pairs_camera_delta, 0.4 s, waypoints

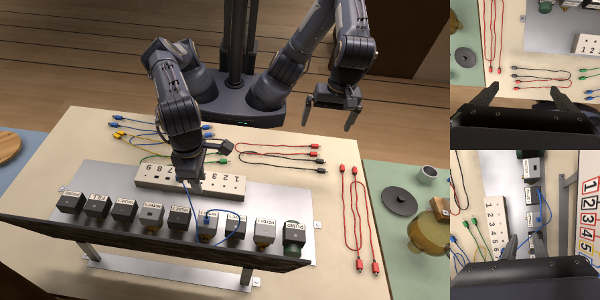R -65 82 732, 11 67 74, -14 74 -65, 31. L 286 -74 825, -3 65 75, -99 -13 7, 110. Base. Camera 797, 3 -66 -75

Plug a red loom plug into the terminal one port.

R: position x=-2 y=+1 z=+0 rotation rx=+0.0 ry=+0.1 rz=-0.2 | L: position x=-3 y=+0 z=-1 rotation rx=+0.0 ry=+0.1 rz=+0.0 | base forward=-11 left=+23 turn_left=-0.1
